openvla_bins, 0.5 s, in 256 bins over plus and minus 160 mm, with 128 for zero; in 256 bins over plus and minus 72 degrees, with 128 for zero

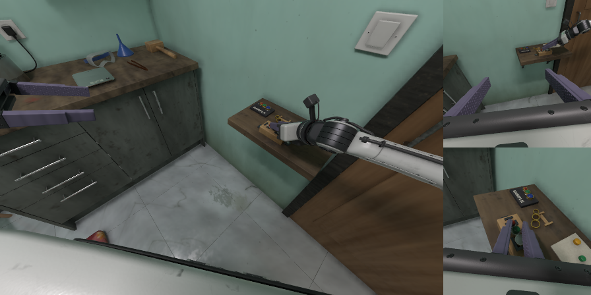R 216 -88 580, -15 -25 96, 98 -14 12, 23. L -335 -111 363, 76 -18 62, 59 59 -55, 128. Camera 437, 0 -65 -76

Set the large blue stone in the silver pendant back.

190 129 107 128 131 132 60 128 128 128 128 128 128 255
